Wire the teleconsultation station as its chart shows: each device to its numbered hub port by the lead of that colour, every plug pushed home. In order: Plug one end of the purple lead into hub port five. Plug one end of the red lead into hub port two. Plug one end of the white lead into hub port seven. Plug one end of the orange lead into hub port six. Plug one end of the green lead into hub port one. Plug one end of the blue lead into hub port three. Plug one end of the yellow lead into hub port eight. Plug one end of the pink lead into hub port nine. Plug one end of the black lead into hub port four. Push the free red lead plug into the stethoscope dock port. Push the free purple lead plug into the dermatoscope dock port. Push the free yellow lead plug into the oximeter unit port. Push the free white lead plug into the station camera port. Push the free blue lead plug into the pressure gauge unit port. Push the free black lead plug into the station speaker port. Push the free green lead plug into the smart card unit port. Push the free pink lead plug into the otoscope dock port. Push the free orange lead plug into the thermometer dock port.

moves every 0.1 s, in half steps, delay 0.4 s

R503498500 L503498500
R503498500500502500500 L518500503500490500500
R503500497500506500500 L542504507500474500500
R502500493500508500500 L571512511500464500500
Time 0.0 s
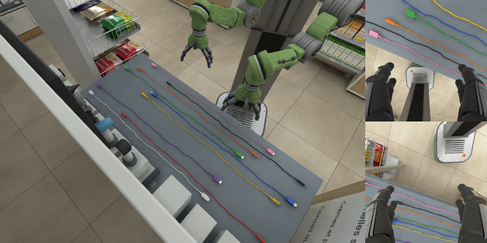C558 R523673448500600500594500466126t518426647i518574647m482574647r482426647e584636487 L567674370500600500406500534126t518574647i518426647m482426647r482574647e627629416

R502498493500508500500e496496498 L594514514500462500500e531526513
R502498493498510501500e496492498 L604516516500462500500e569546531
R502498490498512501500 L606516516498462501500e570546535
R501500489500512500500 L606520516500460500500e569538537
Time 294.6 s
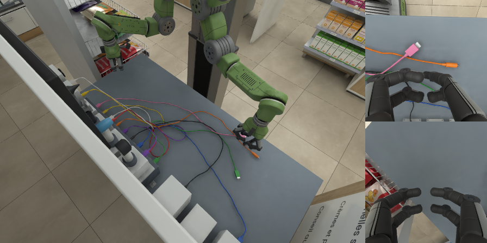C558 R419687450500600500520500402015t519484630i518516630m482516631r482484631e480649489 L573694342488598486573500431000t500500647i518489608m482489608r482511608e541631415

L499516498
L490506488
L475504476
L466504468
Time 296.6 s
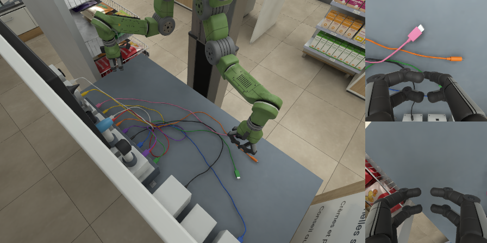C558 R419687450500600500520500402015t519484630i518516630m482516631r482484631e480649489 L566691335488598487573500431000t500500646i518489608m482489608r482511608e542631413

Lt505520506i500491521m500491521r500510521
Lt509545507i500467537m500467537r500534537
Lt513556502i500451533m500451533r500550533
Lt513550494i500449515m500449515r500551515
Li500468502
Lt505515495i500485498m500485498r500514498
hold
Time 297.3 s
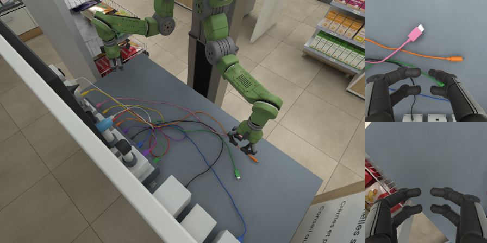C558 R419687450500600500520500402015t519484630i518516630m482516631r482484631e480649489 L566691335488598487573500431028t505522653i518478631m482478631r482522632e542631413

hold
Re500502500 L500494497502492499500t500494500i500506500m500507500r500494500e500492497
L498490494502486499500t500488500i500512500m500512500r500488500
L497488490503482497500t500489500i500512500m500512500r500489500
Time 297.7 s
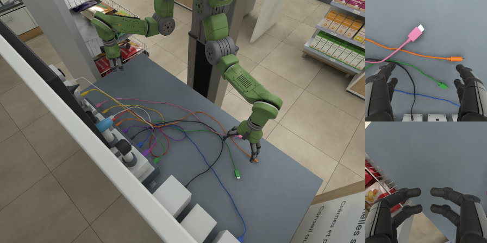C558 R419687450500600500520500402015t519484630i518516630m482516631r482484631e480649489 L566691335488598487573500431126t518571648i518427647m482428647r482572647e542631413

L495488488503478497500t500491499i500511499m500511499r500490499
L497486487503478497500t500494500i500511500m500511500r500490500
L497488487503478497500t500495500i500512500m500512500r500489500
L496492485503478497500t500495500i500512500m500512500r500488500
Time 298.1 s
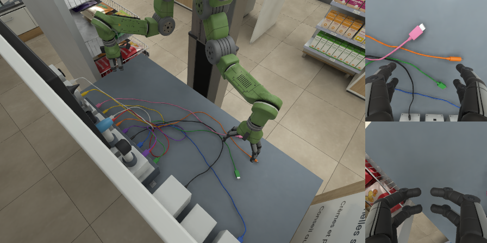C558 R419687450500600500520500402015t519484630i518516630m482516631r482484631e480649489 L565691334489599487576500435118t519567647i518433647m482433647r482567647e542630413

L494496484504476499500t500493499i500512495m500512495r500489497
L496498483504476499500t500492499i500512490m500512490r500489492
L496502483504478499500t500491500i500513485m500513485r500487486
L494504484503478497500t500491496i500511489m500511489r500488487
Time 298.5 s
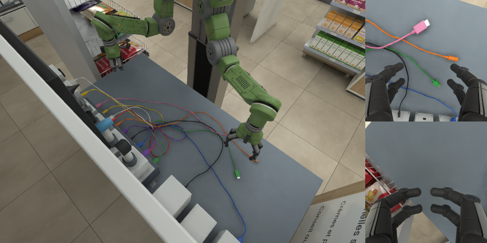C558 R419687450500600500520500402015t519484630i518516630m482516631r482484631e480649489 L565688331493599488585500448093t519557647i518448647m482448647r482554647e543630411

L494506484503478497500t500491493i500510494m500511494r500489492
L496508485504478499500t500491489i500509498m500509498r500490497
L496510485503478500500t500488488i500506499m500506499r500494499
L496510485503476500500t500490492i500504500m500504500r500495500
